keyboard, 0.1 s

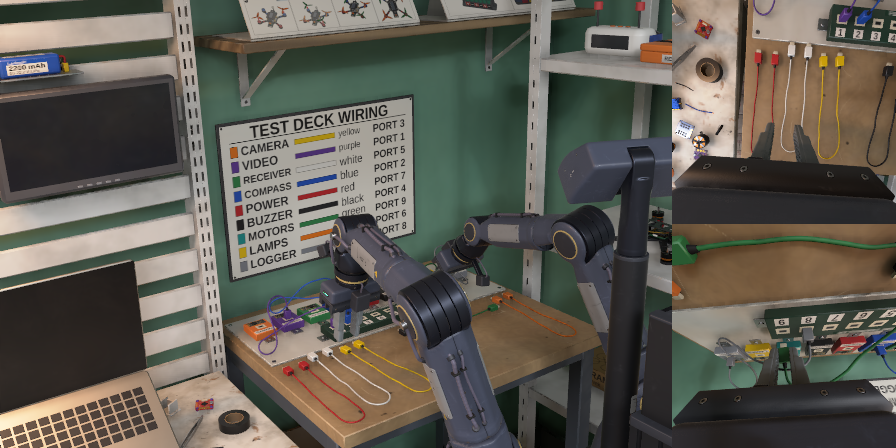R 224 750 1800, -36 73 58, -84 0 -53, 15. L -11 692 1406, -11 98 18, 85 0 53, 27. Base. Camera 821, -1 32 95, 100 5 0

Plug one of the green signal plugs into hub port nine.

R> f5 x15
